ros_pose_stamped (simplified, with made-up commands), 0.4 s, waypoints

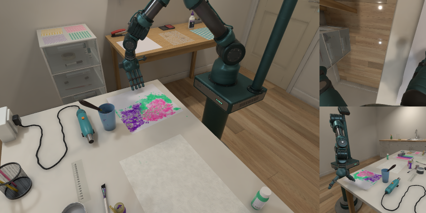R 511 -286 44, 3 -20 -98, -10 97 -20, 126, tips 0 -103 124, 35 103 128, 12 103 129, -12 103 128, -35 103 128. Camera 860 700 667, -39 -67 -63, -87 49 2
pose: {position: {x: 0.5112, y: -0.2857, z: 0.0443}, orientation: {x: -0.052, y: 0.993, z: -0.102, w: 0.008}}
gripper: {position: 0.1261}
thumb: {thumb_x: 0.0000, thumb_y: -0.1027, thumb_z: 0.1244}
index: {index_x: 0.0345, index_y: 0.1027, index_z: 0.1284}
middle: {middle_x: 0.0115, middle_y: 0.1029, middle_z: 0.1288}
ring: {ring_x: -0.0115, ring_y: 0.1027, ring_z: 0.1285}
little: {little_x: -0.0345, little_y: 0.1027, little_z: 0.1283}

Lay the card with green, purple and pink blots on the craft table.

pose: {position: {x: 0.4964, y: -0.2790, z: 0.1105}, orientation: {x: 0.001, y: 0.994, z: -0.085, w: 0.068}}
thumb: {thumb_x: 0.0000, thumb_y: -0.1035, thumb_z: 0.1246}
index: {index_x: 0.0345, index_y: 0.1024, index_z: 0.1287}
middle: {middle_x: 0.0115, middle_y: 0.1049, middle_z: 0.1268}
ring: {ring_x: -0.0115, ring_y: 0.1026, ring_z: 0.1286}
little: {little_x: -0.0345, little_y: 0.1023, little_z: 0.1288}
